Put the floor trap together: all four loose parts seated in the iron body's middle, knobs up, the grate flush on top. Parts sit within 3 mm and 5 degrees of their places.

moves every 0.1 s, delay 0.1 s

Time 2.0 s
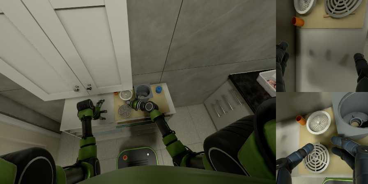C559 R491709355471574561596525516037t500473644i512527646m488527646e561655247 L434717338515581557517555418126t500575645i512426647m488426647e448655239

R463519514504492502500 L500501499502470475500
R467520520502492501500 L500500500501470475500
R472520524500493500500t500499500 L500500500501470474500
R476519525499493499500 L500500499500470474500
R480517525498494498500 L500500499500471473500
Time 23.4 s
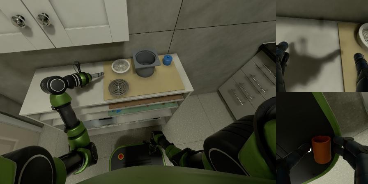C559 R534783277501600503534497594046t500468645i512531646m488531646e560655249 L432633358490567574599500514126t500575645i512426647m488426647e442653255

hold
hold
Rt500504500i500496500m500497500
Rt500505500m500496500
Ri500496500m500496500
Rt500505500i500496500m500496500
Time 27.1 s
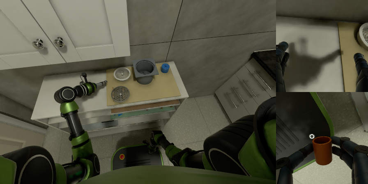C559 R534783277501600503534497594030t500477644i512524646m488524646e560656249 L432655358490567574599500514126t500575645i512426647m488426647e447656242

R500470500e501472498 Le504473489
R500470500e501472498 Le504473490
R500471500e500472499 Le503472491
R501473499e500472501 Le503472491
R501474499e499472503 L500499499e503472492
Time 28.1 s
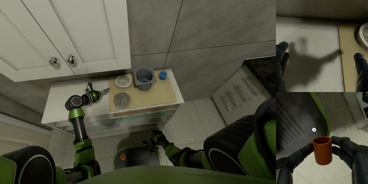C559 R534783277501600502534497594030t500477644i512524646m488524646e560656250 L432677358490567574599500514126t500575645i512426647m488426647e450656235

R500488500e500488500 Le501488498
R500491500e500491499
R500494500e500495499
Re500497499
R500498499
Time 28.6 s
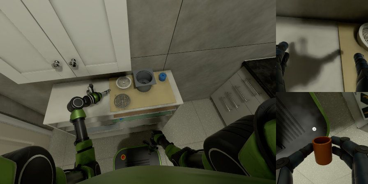C559 R534783277501600503534497594030t500477644i512524646m488524646e559655250 L432680358490567574599500514126t500575645i512426647m488426647e450655235

Rt500510498m500490497
hold
hold
R500490500
R500479501502501501500
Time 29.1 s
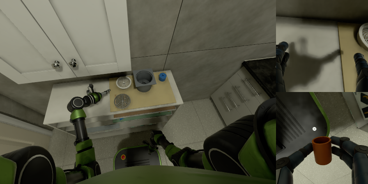C559 R534783277501600503534497594030t500476645i512523646m488524646e559655250 L432680358490567574599500514126t500575645i512426647m488426647e450655235

R500465502504503502500
R500454504507505504500
R498444508511508506500
R497436511515510508500
R496432515519513511500
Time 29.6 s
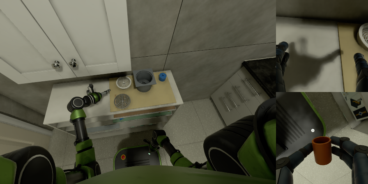C559 R533767279497599511540491591030t500476645i512523646m488523646e567652234 L432680358490567574599500514126t500575645i512426647m488426647e450655235

R496430518522514513500
R495431522523515514500
R495432525524516515500
R494434527525516517500
R494435529525516518500
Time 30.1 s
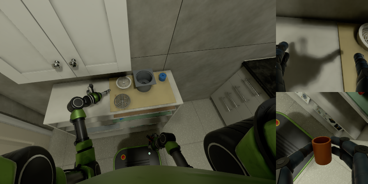C559 R531743287486592537558477578030t500476645i512523646m488523646e572643210 L432680359490567574599500514126t500575645i512426647m488426647e450655235

R493437532525516519500
R493439535525515520500
R493441537525514520500t500512497
R493442540525513521500
R492444542524513521500
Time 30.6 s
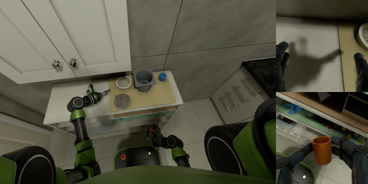C559 R528717301475568569579473555030t500476645i512523646m488523646e566635196 L432680359490567574599500514126t500575645i512426647m488426647e450655235

R492446545524512521500
R492449547523510521500
R492453549522509520500
R491458550521508519500
R491464550520507517500
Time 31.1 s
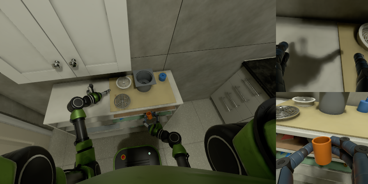C559 R523693322473532591593486533030t500477646i512523646m488523646e564636198 L432680359490567574599500514126t500575645i512426647m488426647e450655235

R491472549518506515500
R492480547516505513500
R492491542513504510500
R494501536510504508500
R495511525
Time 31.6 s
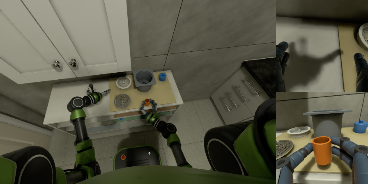C559 R520683341476505597597498524030t500477646i512523646m488523646e566645212 L432680358490567574599500514126t500575645i512426647m488426647e450655235

R497518514504502502500
R499519506
R500516501501500500500
R500510499
R500505499
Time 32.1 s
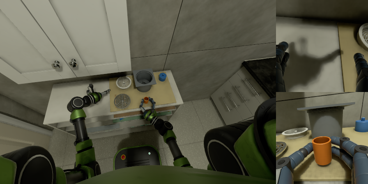C559 R519689346478500598598500522030t500477646i512523646m488523646e565649221 L432680358490567574599500514126t500575645i512426647m488426647e450655235

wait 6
R500499499
hold
hold
Rt500506498i500495499m500496499
Rt500501500i500499500m500499500
R500500499t500498500i500502500m500502500
Rt500497500i500503500m500503500
Rt500496500i500504500m500504500
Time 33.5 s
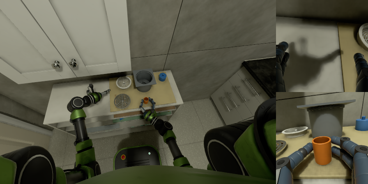C559 R519690346478500598598500522033t500475646i512525647m488525646e565649222 L432680358490567574599500514126t500575645i512426647m488426647e450655235

Rt500495500i500504500m500505500
Rm500502500
Rm500501500
hold
hold
R500498499496500500500
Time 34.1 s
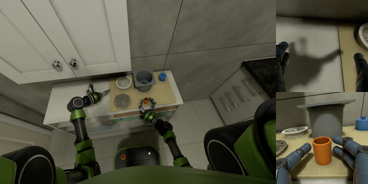C559 R519690346478500598598500522043t500469646i512529647m488529646e565649222 L432680358490567574599500514126t500575645i512426647m488426647e450655235

R500496499488500499500
R500493500479500498500
R500492500472501498500
R501491500467502497500
R501491501465503497500
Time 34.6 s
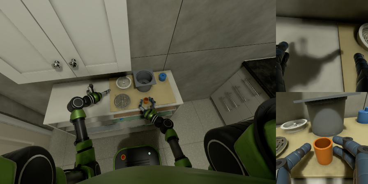C559 R518689346478523595597503522043t500469646i512529647m488529646e566648219 L432680358490567574599500514126t500575645i512426647m488426647e450655235

R502492501463503496500
R503493502462504495500
R503493502461505494500
R503494502460506494500
R503494502460506494500
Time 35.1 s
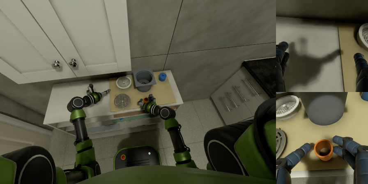C559 R518687347483568572598507517043t500469646i512529647m488529646e565650224 L432680358490567574599500514126t500575645i512426647m488426647e450655235

R502494502460506493500
R502494502461506493500
R501494502462506493500
R500494502464506493500
R500495502469505493500
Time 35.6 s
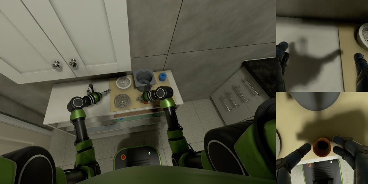C559 R519686347495596527600503506043t500469646i512529647m488529646e559655248 L432680358490567574599500514126t500575645i512426647m488426647e450655234

R500495502475504494500
R500497501484502496500
hold
R500499499
hold
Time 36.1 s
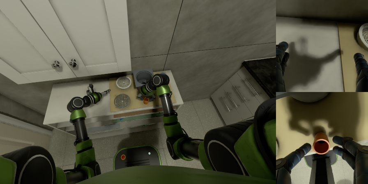C559 R519685346503600500600497501043t500469646i512529647m488529646e555654266 L432680358490567574599500514126t500575645i512426647m488426647e450655234

hold
R499500499t500502500i500498500
R498501499t500506500i500495500m500496501
hold
R499500498t500506500i500495500m500495500
Rt500506500i500495500m500494500
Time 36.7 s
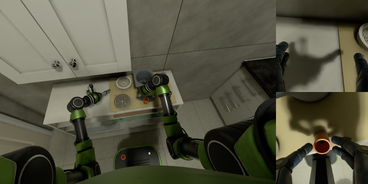C559 R518685346503600500600497502036t500474646i512526647m488527647e555654266 L432680358490567574599500514126t500575645i512426647m488426647e450655234

Rt500506500i500495500m500494500
Rt500501500i500498500m500499500
Rt500506498i500497499m500496499
Rt500511496i500493498m500493497
Rt500515494i500490496m500489496
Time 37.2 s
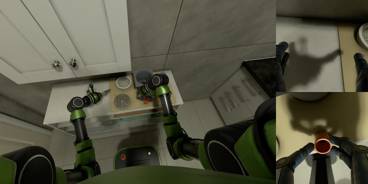C559 R518685346503600500600497502030t500477646i512523647m488524647e555654266 L432680358490567574599500514126t500575645i512426647m488426647e450655234

Rt500513495i500490497
Rt500513496i500489497m500489497
R500495499m500488497
R500488499
R500476500501501501500
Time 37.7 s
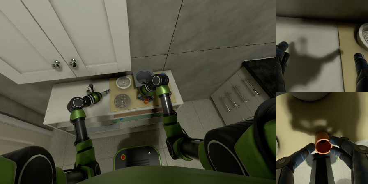C559 R518685346503600500600497501027t500479645i512522646m488523647e555654266 L432680358490567574599500514126t500575645i512426647m488426647e450655234

R500463502502503502500
R499451506504506503500
R499441510506509505500
R498437519507512507500
R498439530506514507500
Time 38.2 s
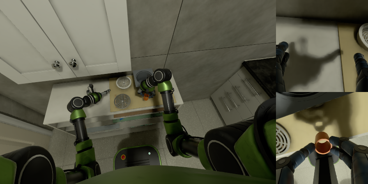C559 R518670348500600504600501496027t500479645i512522646m488523647e554653270 L432680358490567574599500514126t500575645i512426647m488426647e450655234

R497450544504513505500
R497465556500510502500
R497481562497507499500
R498494562494504497500
R499502555494501496500
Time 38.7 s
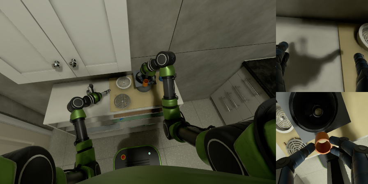C559 R516652366495600508598506480027t500479645i512522646m488523647e551647289 L432680358490567574599500514126t500575645i512426647m488426647e450655234

R499505544494500496500
R500505530496499497500 L500499498
R500503516
hold
hold
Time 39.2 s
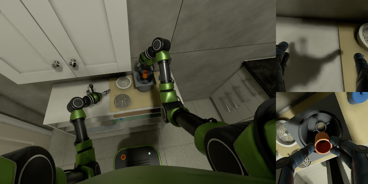C559 R516654383500600500598500479027t500479645i512522646m488523647e548638304 L432680358490567574599500514126t500575645i512426647m488426647e450655234

hold
hold
R499512499
R498524499
R498536499
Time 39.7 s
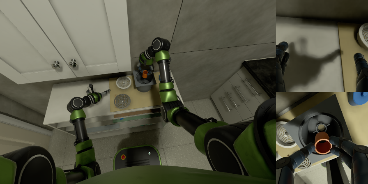C559 R516655384500600500598500479027t500479645i512522646m488523647e548638305 L432680358490567574599500514126t500575645i512426647m488426647e450655234

R498541500501500500500
R499543499
R500541499
R500535499
R500530499
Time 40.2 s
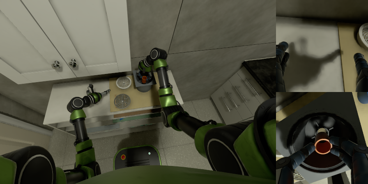C559 R515672384500600500598500479027t500479645i512522646m488523647e549642300 L432680358490567574599500514126t500575645i512426647m488426647e450655234

R500523499
R500518499
R500511499
hold
hold
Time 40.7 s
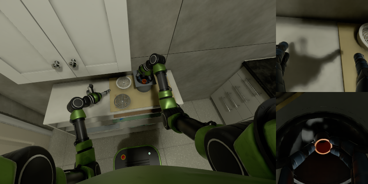C559 R515680384500600501598500479027t500479645i512522646m488523647e549643297 L432680358490567574599500514126t500575645i512426647m488426647e450655234

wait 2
Rt500506498i500495498m500494498
Rt500499500i500499500m500499500
R500499499t500498500i500502500m500502500
R500496499t500497500i500503500m500503500
R500485499t500497500i500504500m500504500
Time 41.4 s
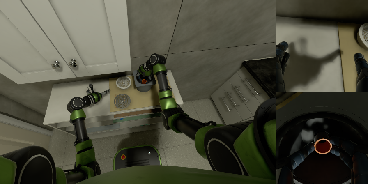C559 R515680384499600501598501479030t500477646i512523647m488524647e549643297 L432680358490567574599500514126t500575645i512426647m488426647e450655234

R500473499t500497500i500504500m500504500
R500462499t500496500i500502500m500502500
R500460499i500501500
R501469499
hold
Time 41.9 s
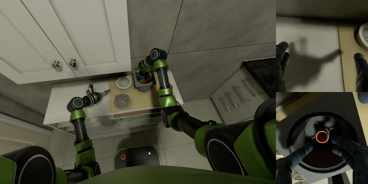C559 R515669384500600501598500479039t500472646i512527647m488528647e549642299 L432680358490567574599500514126t500575645i512426647m488426647e450655234

hold
hold
hold
R500499499
R504494501502501500500t500505500i500495500m500494500 L494499498500498500500
R512486504506502501500 L483499497500496500500
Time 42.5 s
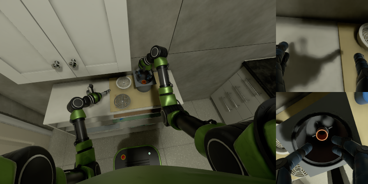C559 R515666384500600501598500479039t500471646i512527647m488528647e548641301 L432680358490567574599500514126t500575645i512426647m488426647e450655234

R528481509512505502500t500505500i500495500 L474499495500494500500
R547482516517509503500t500505500i500495500m500494500 L470498495500493500500
R562491521519512503500t500505500i500495500m500495500 L475498495500494500500
R571504524516514503500t500503499i500498499m500497499
R570515523511515502500t500507498i500495498m500494498 L493499498
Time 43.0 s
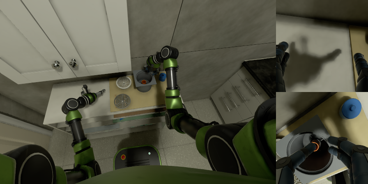C559 R530661390497598519595508470023t500479646i512519647m488519647e554644297 L422680356484567573598500521126t500575645i512426647m488426647e450655234

R563523520505514502500t500502499i500498499m500498499
R552524516501512501500t500506498i500495499m500495499
R540523512499510500500t500508497i500493498m500493498
R527516507499507500500t500509497i500493498m500493498
R516509503t500495503i500503502m500504502
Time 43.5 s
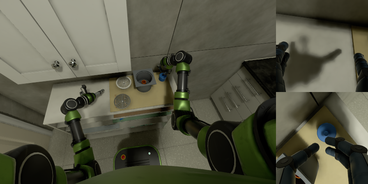C559 R552669398499597524588512455008t500488642i512513644m488512645e561645295 L421680356484567572598500522126t500575645i512426647m488426647e450655235

hold
R502501500t500492503
hold
Rm500501500
R500500500498500500500
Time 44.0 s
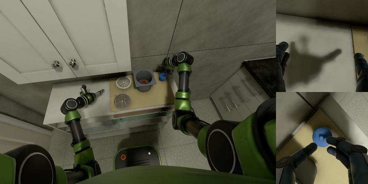C559 R555671399499597524587512453018t500482645i512517647m488517647e562645295 L421680356484567572598500522126t500575645i512426647m488426647e450655235

R498505504491500499500
R497511509483500499500
R496518510480500499500
R496523509482500500500
R497522505488500500500
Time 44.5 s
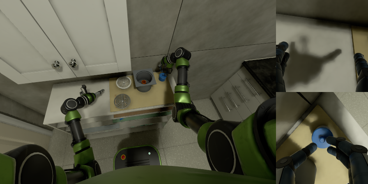C559 R554676401501600507587503451019t500481645i512517647m488517647e562640303 L421680356484567572598500522126t500575645i512426647m488426647e450655235

R499518502
R500511499
hold
hold
hold
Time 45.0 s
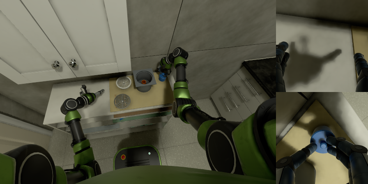C559 R554682402500600500587499451019t500481645i512517647m488517647e562637308 L421680356484567572598500522126t500575645i512426647m488426647e450655234

hold
hold
R500500499t500505500i500495500m500494500
R500501500
Rt500505500i500494500
Rt500505500i500494500m500494500
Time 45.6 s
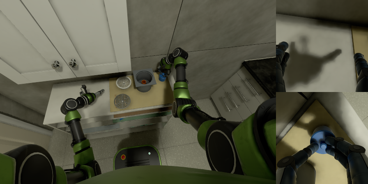C559 R554682402501600500587499451012t500485645i512514647m488514647e562637308 L421680356484567572598500522126t500575645i512426647m488426647e450655234

Rt500505500i500494500m500499500
Rt500505500i500494500
R499500499t500502499i500498499m500496499
Rt500506497i500495497m500492497
Rt500510494i500492495m500488495
Rt500511495i500491496
Rt500508497i500494498m500491497
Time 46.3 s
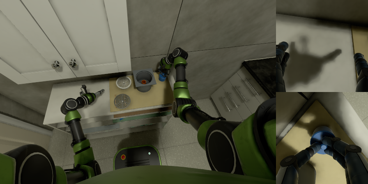C559 R554682402501600500587499451003t500490645i512508646m488511647e562637308 L421680356484567572598500522126t500575645i512426647m488426647e450655235

Rt500508497i500494498
R500495499
R500489499
R499479498
R498468497
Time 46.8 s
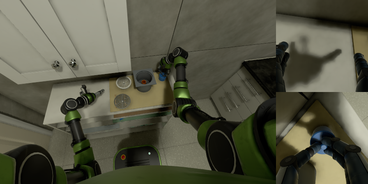C559 R554681402501600500587499451002t500490645i512507646m488510647e562637308 L421680356484567572598500522126t500575645i512426647m488426647e450655234

R494456494501500500500
R489447491
R482443487501500499500t500509496i500493497m500491496
R474443483t500511495i500492497m500490496
R465449480500499499500i500492496
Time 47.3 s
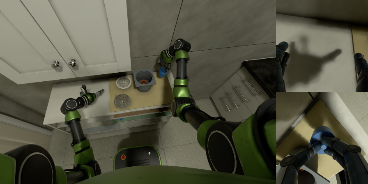C559 R550662399501600501587500451002t500490645i512507646m488510647e561636309 L421680356484567572598500522126t500575645i512426647m488426647e450655234

R456457478499498499500
R448469476
R443482476499498500500
R443494477499498500500
R446502479499498501500
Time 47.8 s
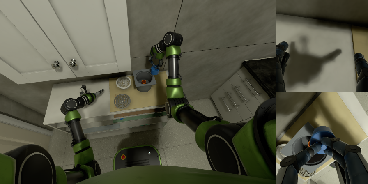C559 R531648391502600501588498453001t500490645i512507646m488510647e554636309 L421680356484567572598500522126t500575645i512426647m488426647e450655234

R454506482
R463507486499499501500
R475505490
R486503494
hold
